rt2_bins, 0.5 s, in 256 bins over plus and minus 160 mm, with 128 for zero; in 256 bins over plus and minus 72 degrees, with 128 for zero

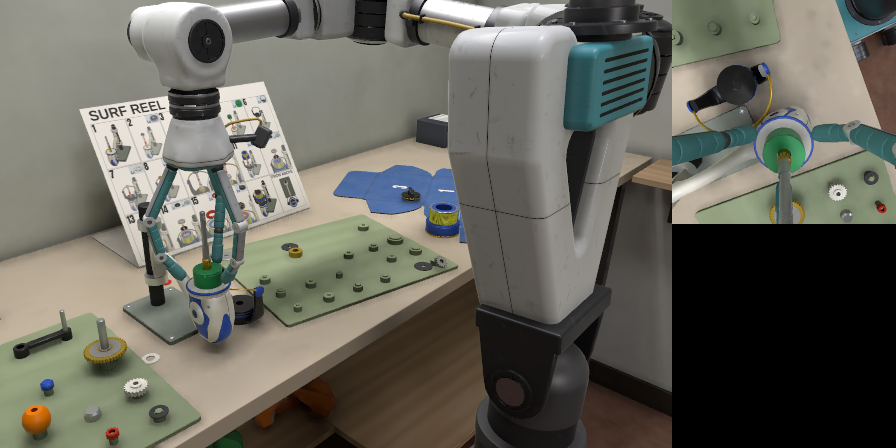R 400 153 122, -1 1 -100, -57 82 1, 56, tips 0 -34 199, 30 18 199, -30 17 199. Camera -204 550 486, 63 -67 -39, -73 -69 1

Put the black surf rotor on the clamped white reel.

0 118 120 137 128 127 162 96 128 112 128 142 136 128 115 136 128
